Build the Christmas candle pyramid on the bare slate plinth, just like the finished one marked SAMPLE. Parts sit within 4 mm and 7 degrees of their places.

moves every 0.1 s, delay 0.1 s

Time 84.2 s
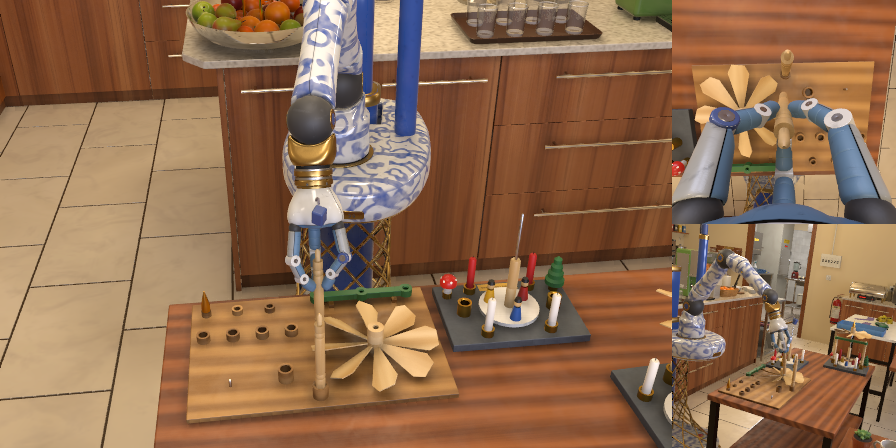C532 R494678492506590456408521532010t500487645i511507646m490506645e496586593

R548494525498492500500
R549496525499492500500
R549499525500491499500
R548501524502491499500
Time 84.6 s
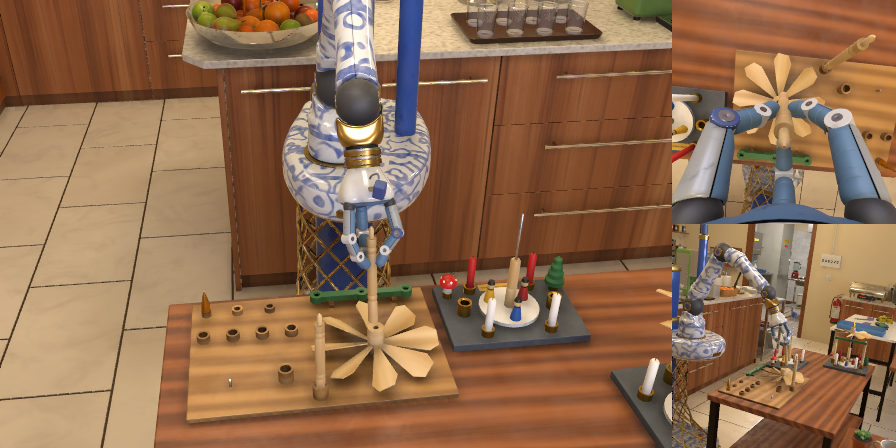C532 R513676502510588454405522521010t500487645i511507646m490506645e500582601

R548503523505492500500
R549504523507492502500
R549506523508493503500i474484479m524486482e514502499
R547507523509494503500
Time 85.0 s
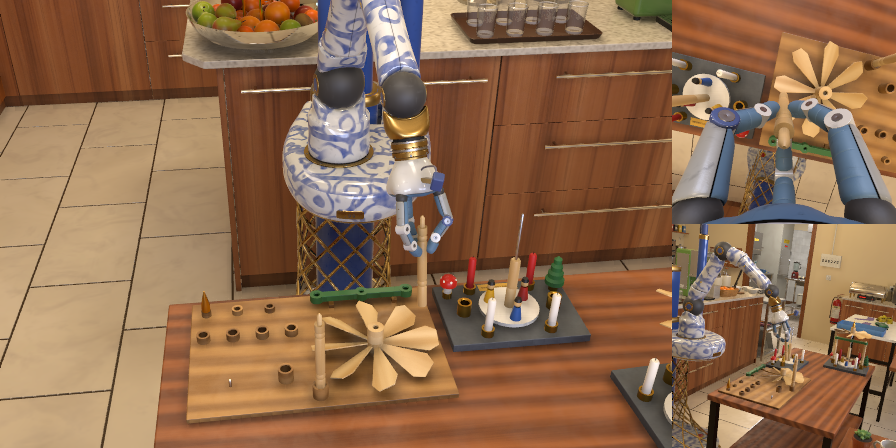C532 R535678513514592462402519511010t500487645i511507646m490506645e506580605

R543508521509495502500
R538509518507496502500
R526508513504497501500
R515506508
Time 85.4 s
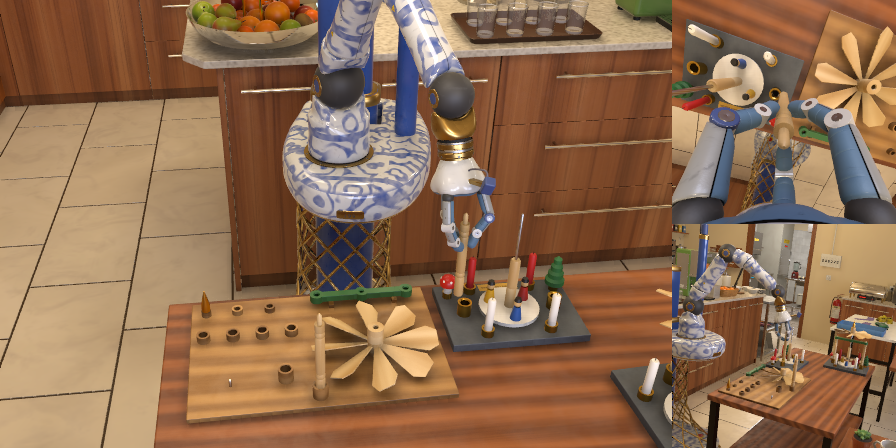C532 R553682523512596474401514506010t500487645i511506646m490506645e514582603

R506503504
hold
hold
hold
R500502499
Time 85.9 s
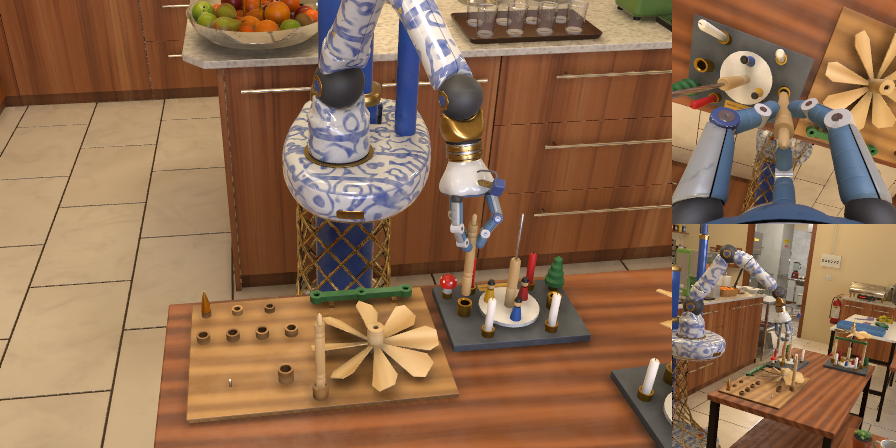C532 R555683524513596474401515505010t500487645i511506646m490506645e515582603

R500506499
R500508500
R500509500
R500512500
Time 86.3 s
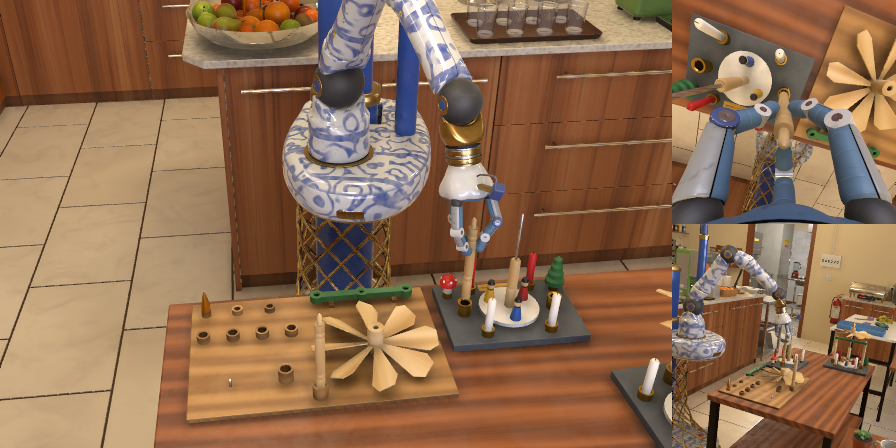C532 R555685523513596474401515505010t500487645i511506646m490506645e515583602

R500515500
R500516500
R500515501
R500511501
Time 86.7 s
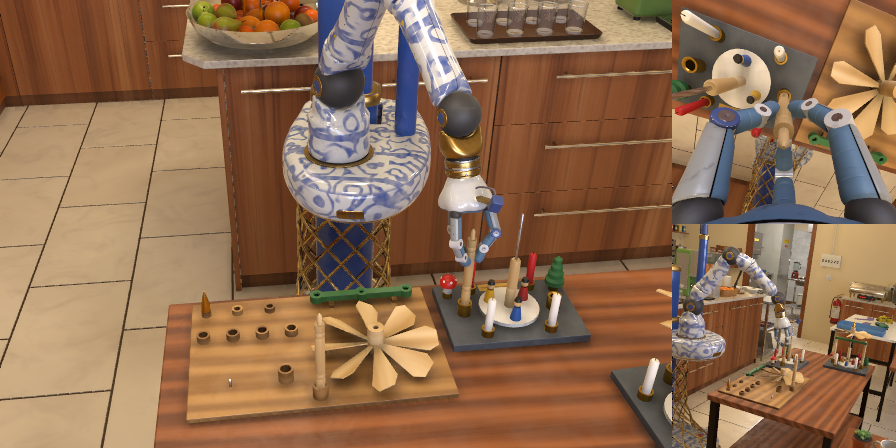C532 R555691523513596474401515505010t500487645i511506646m490506645e516585599

R500505500
hold
Ri474483479
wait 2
Rt500511494i486491491m513493492
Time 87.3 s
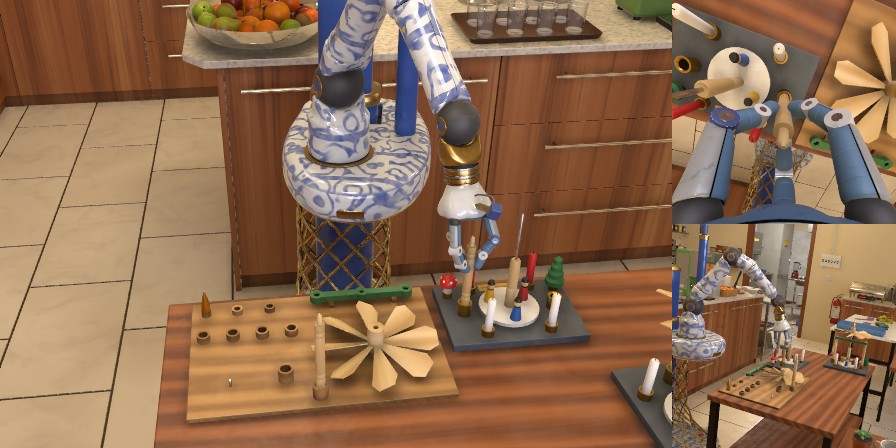C532 R555694524513596474401515505010t500486645i511506646m490506645e517586598

R500500499t500501500i499500500m501500500
Rt500499500i501501500m499500500
Rt500499500i501501500m499501500
Rt500498499i501501499m498501499
Rt500498500i501501500m498501500
Rt500495500i505503500m494503501
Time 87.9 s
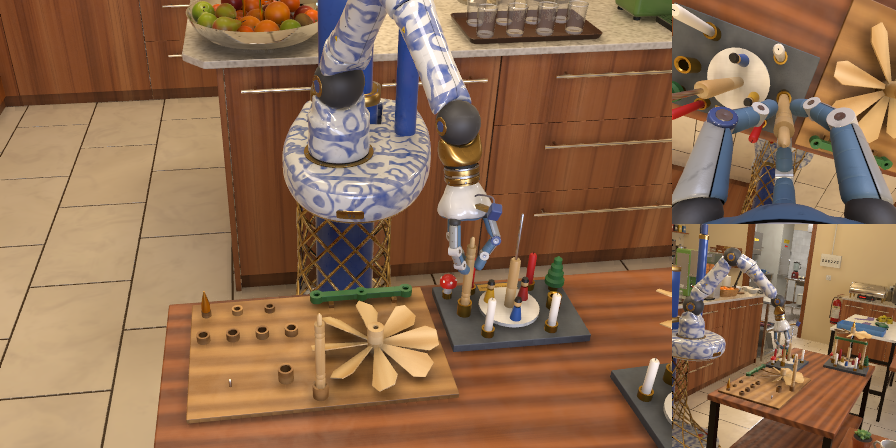C532 R555694523513596474401515505015t500484646i514508646m488507645e517586598

Rt500495501m494503501
Rt500497501
hold
hold
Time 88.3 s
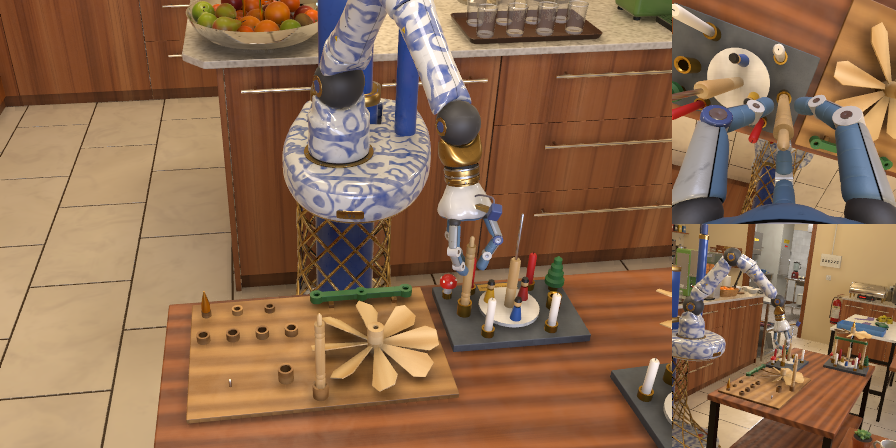C532 R555694523513596474401515505026t500479647i519511646m482510646e517586598

hold
Rt500499500
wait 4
R500494500t500496500i504502500m496502500
R500487500t500490500i508505500m491505500
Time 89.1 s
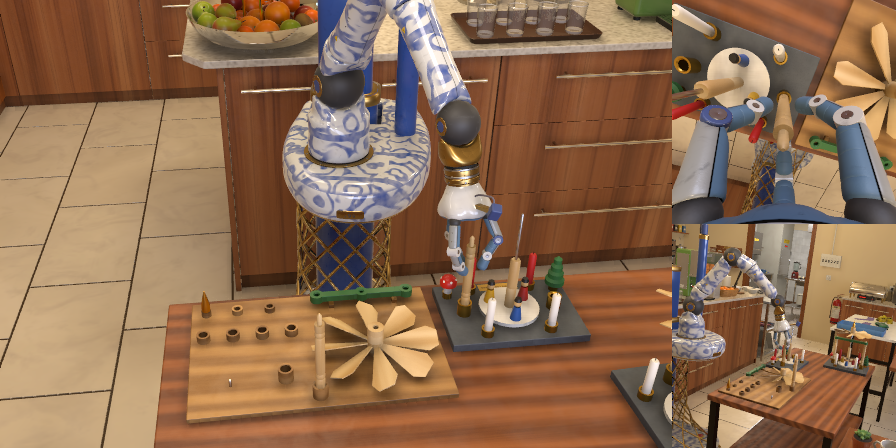C532 R555694523513596474401515505027t500478647i519511646m482511646e517586598

R500478500t500489500i510506500m490506500
R500472500
R500468500
R499468500
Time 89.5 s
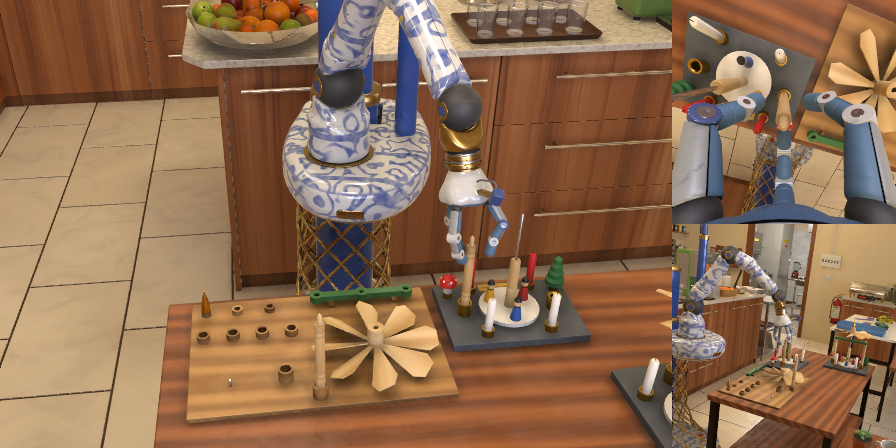C532 R555686523513596474401515505048t500468647i527516646m473516646e515583602

R496468498499501500500
R490471494498502499500
R479478486494504498500
R469485478490507496500
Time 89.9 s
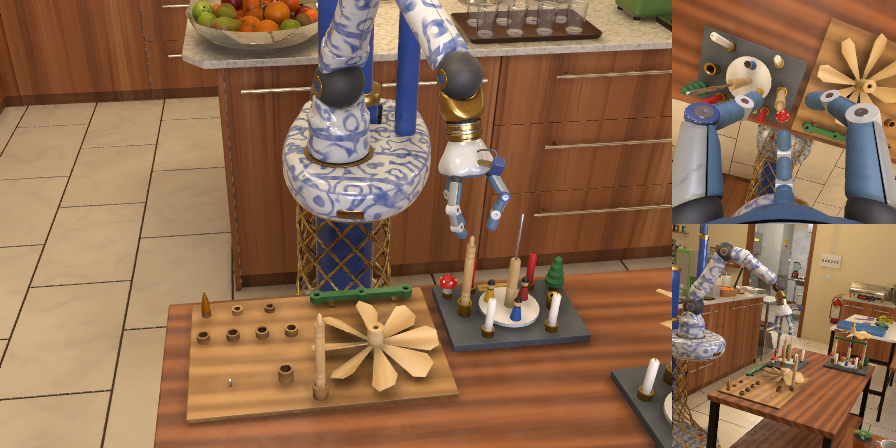C532 R553672522513595472401515506051t500467647i529517646m471517646e512580607

R462492473489509496500
R459497470489510497500
R457501468492510499500
R458502467496511500500
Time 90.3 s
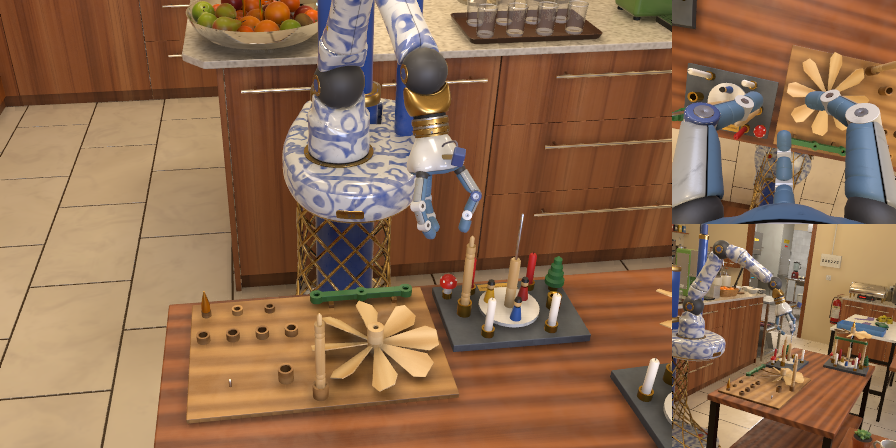C532 R538668510514589457404522515051t500467647i529517646m471517646e507579609

R458502467499511500500
R458503467500510500500
R458503467502510501500
R458503467504510501500
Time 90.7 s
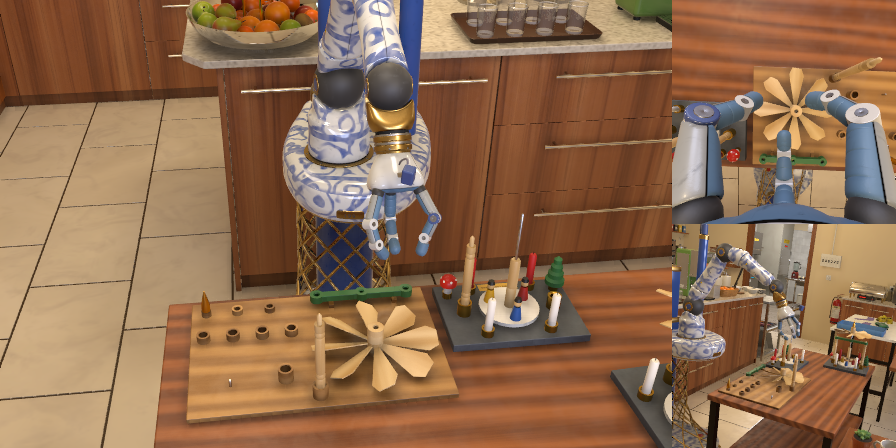C532 R519669496507588453407523530051t500467647i529517646m471517646e505582600

R458504467506509500500
R459506468507508500500
R463508471506507500500
R469509475504505500500
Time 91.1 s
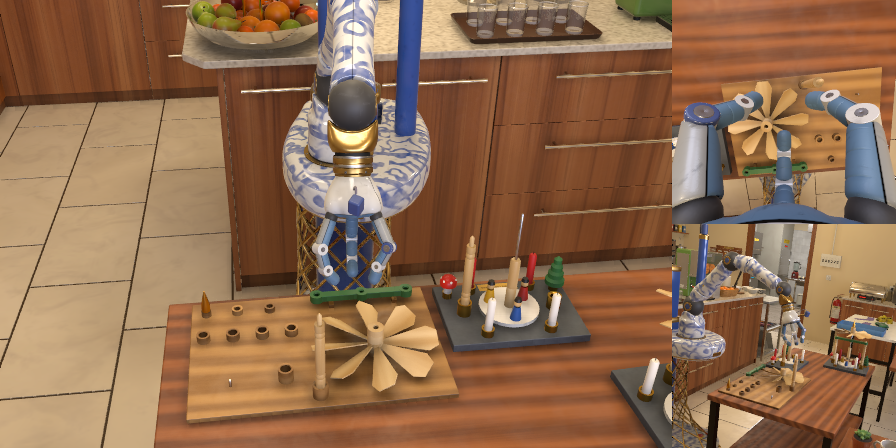C532 R499671480500593462413519545051t500467647i529517646m471517646e501596581

R478507483501503500500
R487505490
R494502496499501500500
hold
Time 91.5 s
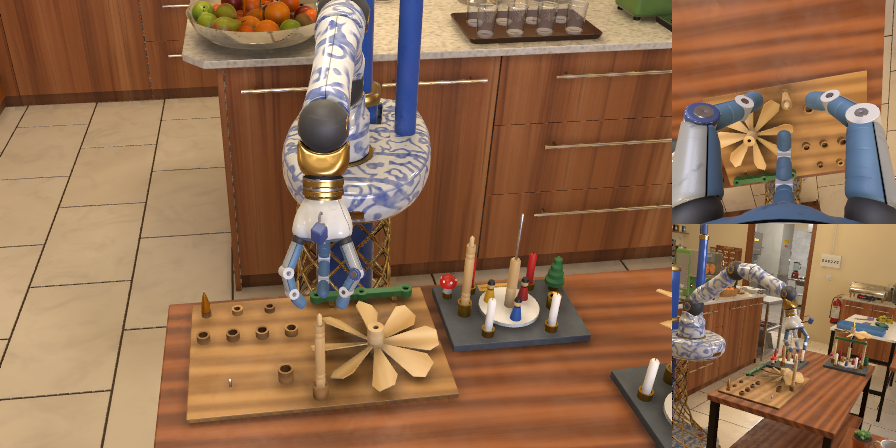C532 R491674473499593465415518549051t500467647i529517646m471517646e498601575

hold
hold
hold
R500505500t500503500i498499500m502499500
R500511500t500505500i496498500m503498500
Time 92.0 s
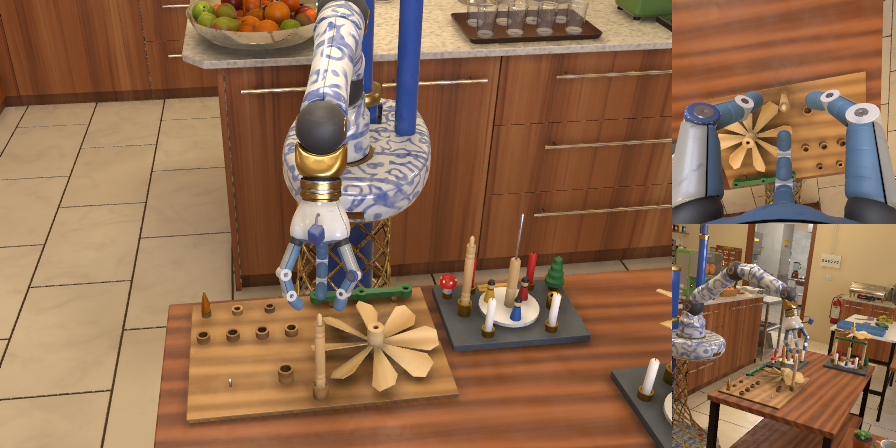C532 R490674473499593464415518550051t500467647i529517646m471517646e498602575

R500517501t500505500
R500522501t500505500i496498500m503498500
R500525501t500505500i496498500m503498500e496505496
R500526501t500505500i496497500m503498500
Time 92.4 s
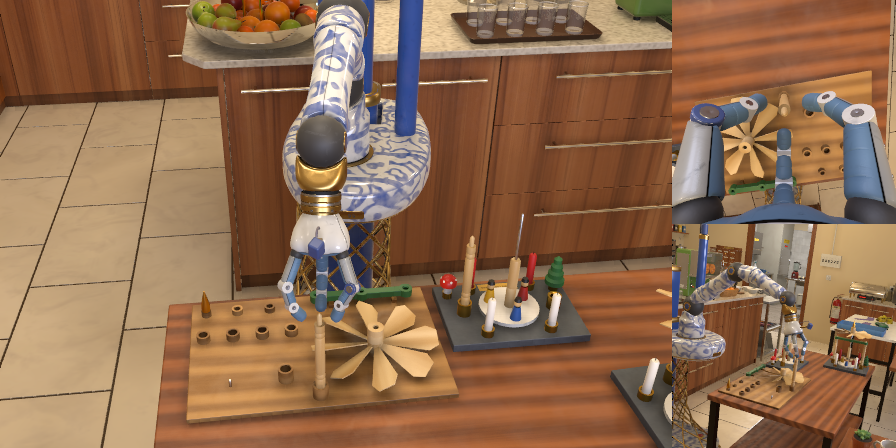C532 R490681473499593464415518550042t500472647i526515646m474515646e498603574

R499524501499500500500t500505500i496497500m503498500
R500523501t500505500i496497500m503498500
R500518500t500505500i496498500m503498500
R500514500t500505500i496498500m503498500
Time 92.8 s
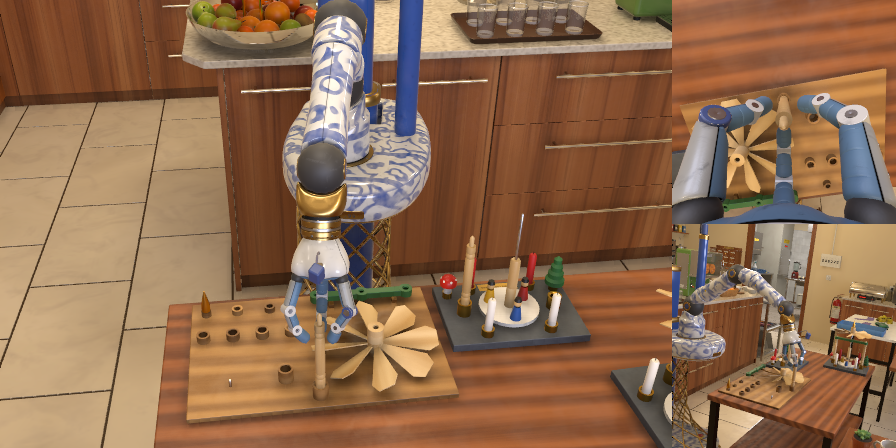C532 R490692473499593463415518550032t500478647i521512646m477513646e497605572

R500507500t500505500i496498500m503498500
R500502500t500505500i496498500m503498500
Rt500505500i496498500m503498500
Rt500505500i496498500m503498500
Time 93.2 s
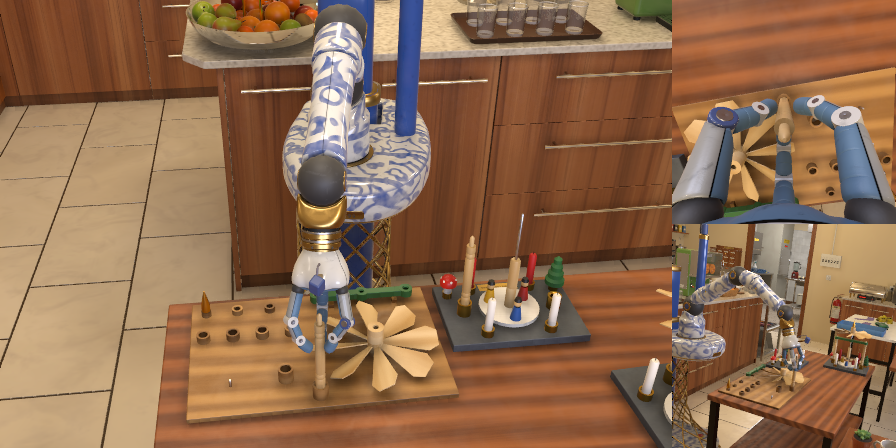C532 R490696473499593463415518550022t500484647i517510647m481511646e497607571

Rt500505500i496497500m504498501
Rt500505500i496497500
R500499500t500505500i496497500m504498500
R500494500t500505497i493496496m506497496
